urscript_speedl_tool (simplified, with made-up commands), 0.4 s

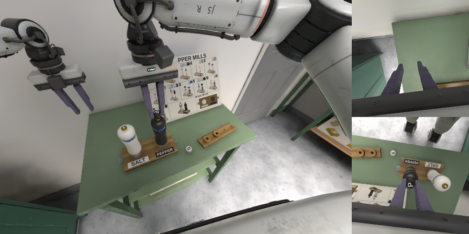R -63 264 273, 0 100 0, -92 0 -39, 23. L -380 328 360, 0 100 0, 91 0 41, 40. Base. Camera 470, 0 72 69, 100 0 0

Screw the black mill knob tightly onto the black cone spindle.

right: speedl(in_tool([0.000, -0.001, 0.001, 0.01, 0.00, 2.02]), a=5)
right: rq_move(220)
left: speedl(in_tool([0.000, 0.000, 0.000, 0.00, 0.00, 0.00]), a=5)
left: rq_move(175)
set_base([0.000, 0.000, 0.000])
